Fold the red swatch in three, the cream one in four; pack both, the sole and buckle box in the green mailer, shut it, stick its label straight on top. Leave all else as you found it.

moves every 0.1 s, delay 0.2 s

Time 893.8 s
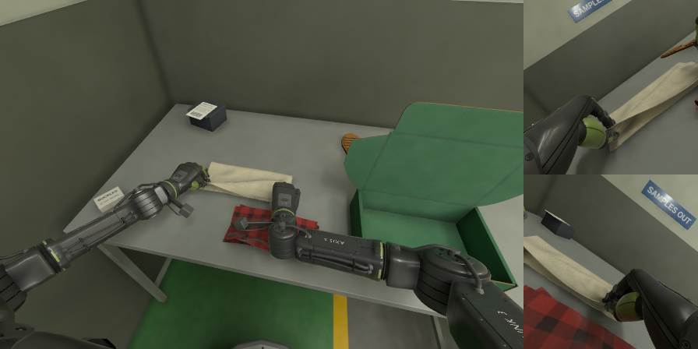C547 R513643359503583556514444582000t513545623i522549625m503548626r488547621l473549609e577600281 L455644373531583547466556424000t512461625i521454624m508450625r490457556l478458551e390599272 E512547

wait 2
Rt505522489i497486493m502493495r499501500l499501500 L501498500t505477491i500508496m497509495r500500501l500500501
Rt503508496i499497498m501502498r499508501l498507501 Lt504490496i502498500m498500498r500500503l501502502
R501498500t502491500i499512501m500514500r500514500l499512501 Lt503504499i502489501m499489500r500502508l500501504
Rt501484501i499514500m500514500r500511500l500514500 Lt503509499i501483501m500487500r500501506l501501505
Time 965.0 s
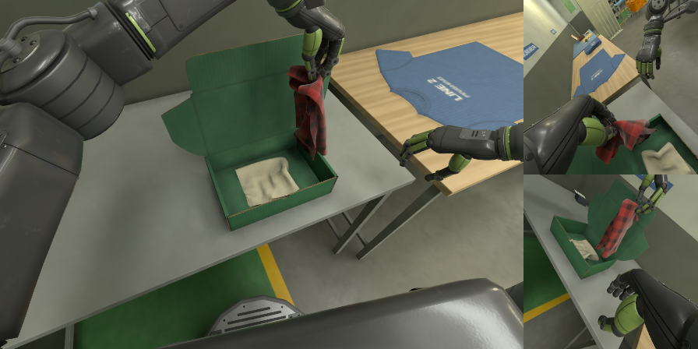C554 R588603328486598511423482562044t515517624i521577625m504577625r487577621l472579610e631547238 L526565355500600500408500461000t514455624i521440626m505441625r487446622l472445609e446537302 E489554

hold
hold
hold
hold
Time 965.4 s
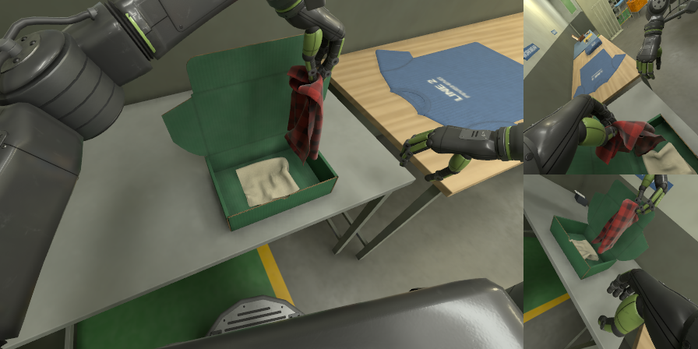C554 R588603328486598511423482562044t515517624i521577625m504577625r487577621l472579610e631547238 L526565355500600500408500461000t514455624i521440626m505441625r487446622l472445609e446537302 E489554

hold
hold
hold
hold
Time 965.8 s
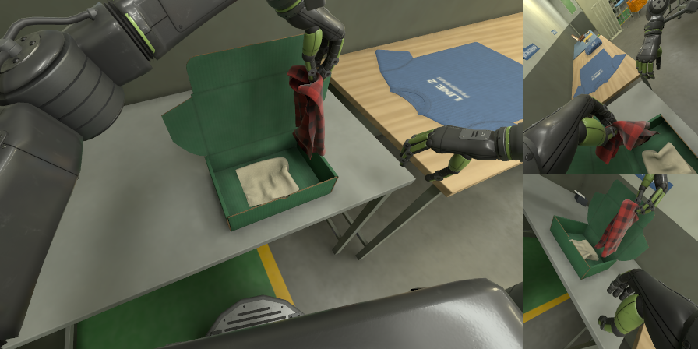C554 R588603328486598511423482562044t515517624i521577625m504577625r487577621l472579610e631547238 L526565355500600500408500461000t514455624i521440626m505441625r487446622l472445609e446537302 E489554

hold
hold
hold
hold
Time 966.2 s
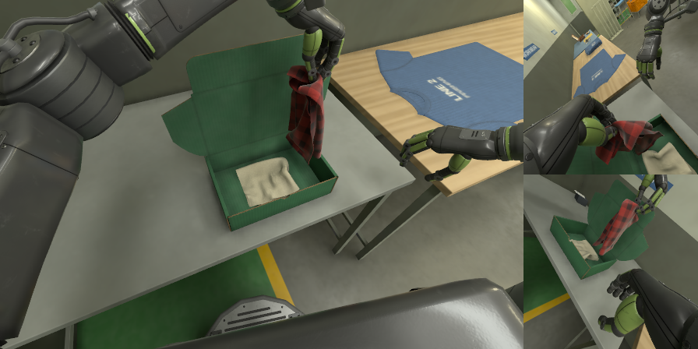C554 R588603328486598511423482562044t515517624i521577625m504577625r487577621l472579610e631547238 L526565355500600500408500461000t514455624i521440626m505441625r487446622l472445609e446537302 E489554

hold
hold
hold
hold
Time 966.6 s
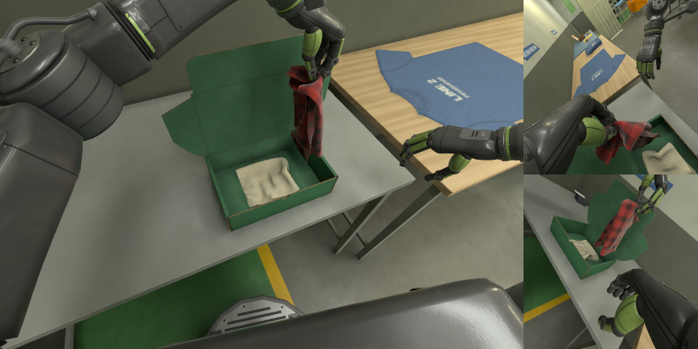C554 R588603328486598511423482562044t515517624i521577625m504577625r487577621l472579610e631547238 L526565355500600500408500461000t514455624i521440626m505441625r487446622l472445609e446537302 E489554

hold
hold
hold
hold
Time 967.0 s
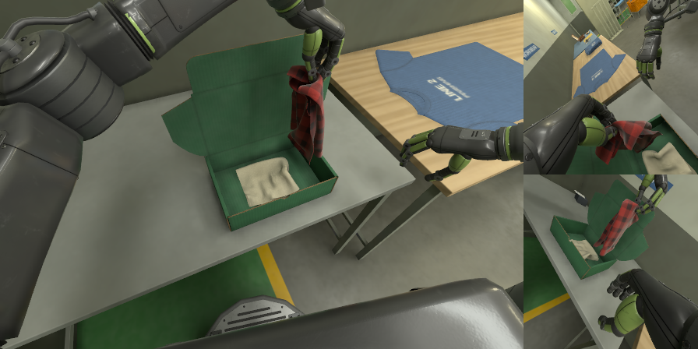C554 R588603328486598511423482562044t515517624i521577625m504577625r487577621l472579610e631547238 L526565355500600500408500461000t514455624i521440626m505441625r487446622l472445609e446537302 E489554

hold
hold
hold
hold
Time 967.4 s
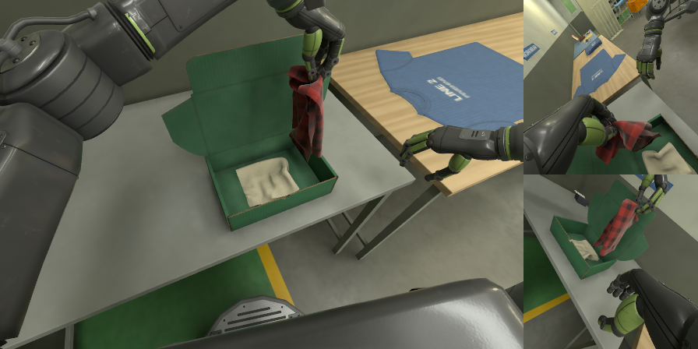C554 R588603328486598511423482562044t515517624i521577625m504577625r487577621l472579610e631547238 L526565355500600500408500461000t514455624i521440626m505441625r487446622l472445609e446537302 E489554

hold
L500504499
L500511499e501502501
L501521500e500501501
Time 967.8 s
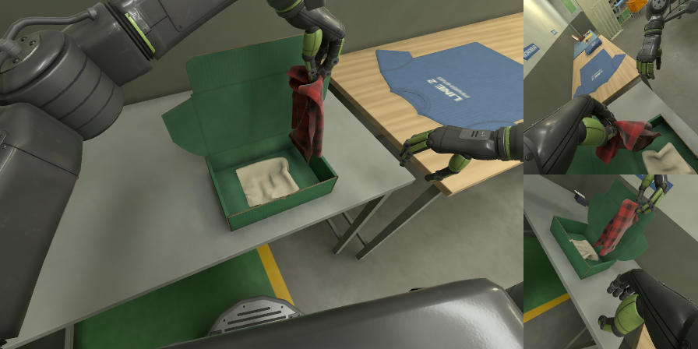C554 R588603328486598511423482562044t515517624i521577625m504577625r487577621l472579610e631547238 L526567355500600500408500461000t514455624i521440626m505441625r487446622l472445609e446537302 E489554

L502528501e499503500
L502532501e500510501
L502532501e502515502
L501532500e502517502
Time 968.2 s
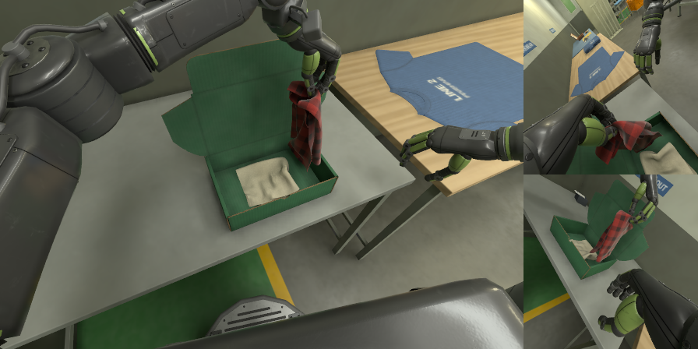C554 R588603328486598511423482562044t515517624i521577625m504577625r487577621l472579610e631547238 L527578355500600500408500461000t514455624i521440626m505441625r487446622l472445609e444539302 E489554

L499531498e498518501
L494526497e494514501
L489522495
L484522493
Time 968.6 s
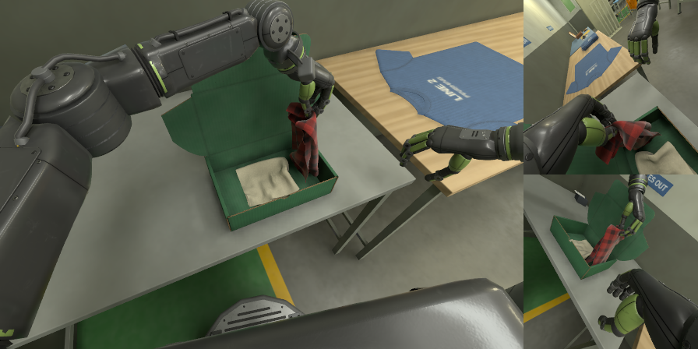C554 R588603328486598511423482562044t515517624i521577625m504577625r487577621l472579610e631547238 L526593355500600500408500461000t514455624i521440626m505441625r487446622l472445609e443546303 E489554

L481522491
L479522490
L477522490
L476522490
